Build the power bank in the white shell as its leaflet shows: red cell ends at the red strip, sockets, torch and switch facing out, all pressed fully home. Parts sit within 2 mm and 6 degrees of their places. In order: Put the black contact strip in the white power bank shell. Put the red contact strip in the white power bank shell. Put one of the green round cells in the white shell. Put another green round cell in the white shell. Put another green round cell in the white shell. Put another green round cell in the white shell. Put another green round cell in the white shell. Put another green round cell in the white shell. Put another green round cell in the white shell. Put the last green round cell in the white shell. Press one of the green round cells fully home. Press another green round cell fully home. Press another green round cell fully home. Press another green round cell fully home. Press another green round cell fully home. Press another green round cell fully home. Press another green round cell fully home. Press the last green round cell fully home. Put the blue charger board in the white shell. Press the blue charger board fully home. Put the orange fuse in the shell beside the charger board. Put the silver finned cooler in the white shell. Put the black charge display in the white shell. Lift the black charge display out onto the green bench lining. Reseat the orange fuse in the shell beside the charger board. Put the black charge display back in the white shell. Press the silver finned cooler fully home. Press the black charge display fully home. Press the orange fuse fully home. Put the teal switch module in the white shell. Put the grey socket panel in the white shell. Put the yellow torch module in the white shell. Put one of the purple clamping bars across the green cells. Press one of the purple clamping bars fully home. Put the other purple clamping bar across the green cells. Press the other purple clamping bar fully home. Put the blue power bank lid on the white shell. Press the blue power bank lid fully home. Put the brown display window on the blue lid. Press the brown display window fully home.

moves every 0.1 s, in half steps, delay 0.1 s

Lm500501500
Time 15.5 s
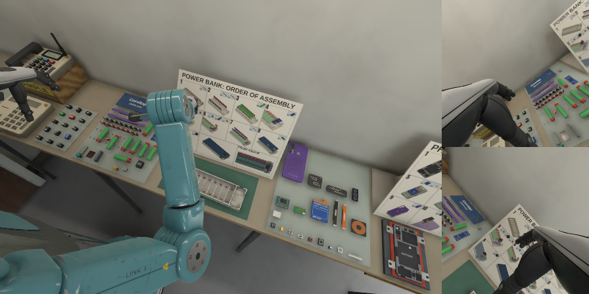C559 R479630347500600500520500598096t515488623i521606624m504606625e484620262 L378621356500600500480500402096t515512623i521394624m504394625e335627304

R509490491 Lt500494501i500506501m500506500
R521472477 Lt500489501i500511501m500512500
R536454462 Lt500488501i500512501m500512500
R546440452 Lt500487500i500512500m500512500
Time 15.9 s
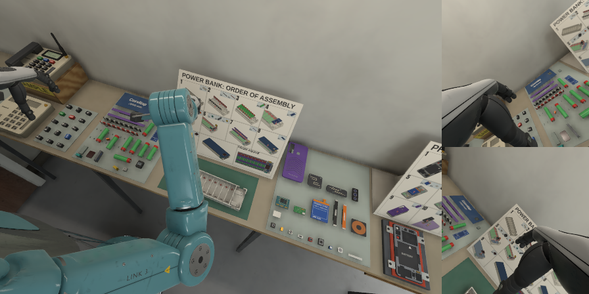C559 R483625342500600500520500598096t515488623i521606624m504606625e488618260 L378621357500600500480500402082t515502624i521405626m504404625e335627304

R553434446 Lt500488500i500511500m500512500
R556432444e548456467 Lt500488500i500511500m500512500
R556432444e557444458 Lt500487500i500511500m500512500
R554432445e560430447 Lt500489500i500511500m500512500
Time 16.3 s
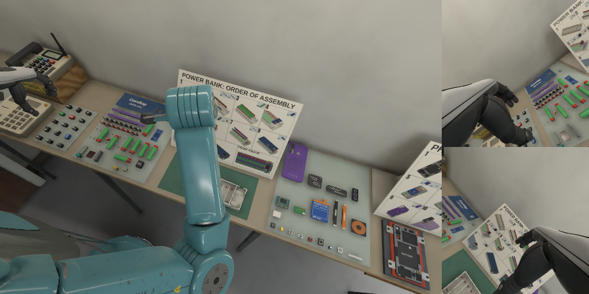C559 R496609329500600500520500598096t515488623i521606624m504606625e498609252 L378621356500600500480500402050t515485625i521421626m504421625e335627304

R546442452e551430447 Lt500490500i500512500m500512500
R535454465e533448461 Lt500491500i500513500m500512500
R521472480 Lt500491500i500513500m500512500
R510488492 Lt500490500i500512500m500511500
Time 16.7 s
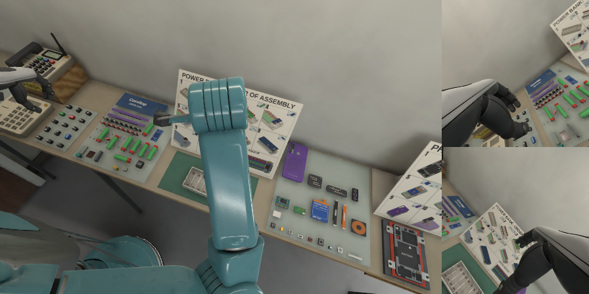C559 R503600322500600500520500598096t515488623i521606624m504606625e505598244 L378621356500600500480500402027t515476625i521434626m504434626e335627304

Lt500489500i500507500m500506500
R500500500 Lt500498499i500503499m500501499
Lt501491497i500508497m500505498
Lt500497500i500501500m500502500 B500497499
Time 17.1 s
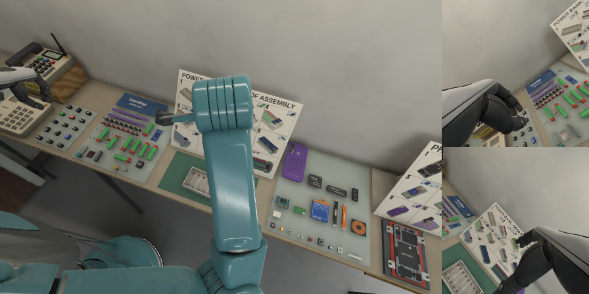C559 R503600322500600500520500598096t515488623i521606624m504606625e505598244 L378621356500600500480500402011t515467624i521443625m504440625e336627304

Lt500492498i500505498m500502499 B498489498
Lt501485495i499509496m500504498 B497479496
Lt499501501i500497501m500499501 B495469493
Lt500500501i500499501m500500501 B494459491
